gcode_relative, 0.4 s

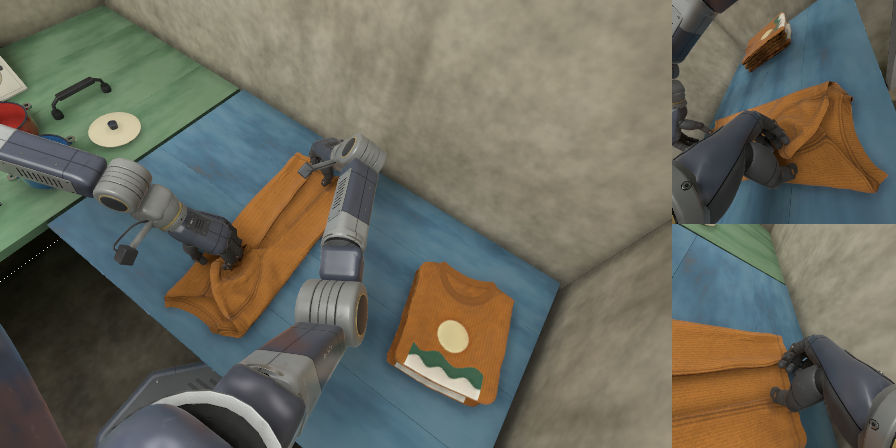R 657 35 810, 5 7 -100, 56 83 9, 31, tips 15 24 125, 21 70 125, 4 70 125, -13 71 122, -28 72 109. L 334 81 811, 0 0 -100, -45 89 0, 31, tips 15 -24 124, 21 -70 125, 4 -70 125, -13 -71 121, -28 -72 109. Base. Camera 133 -249 1531, 50 21 -84, 53 -84 11

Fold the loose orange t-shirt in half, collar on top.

T1 G91 G1 X-8.1 Y-1.8 Z14.9 A0.0 B0.9 C-2.6 S31.8
T2 G91 G1 X10.5 Y9.8 Z8.7 A-0.2 B0.6 C-1.9 S31.1
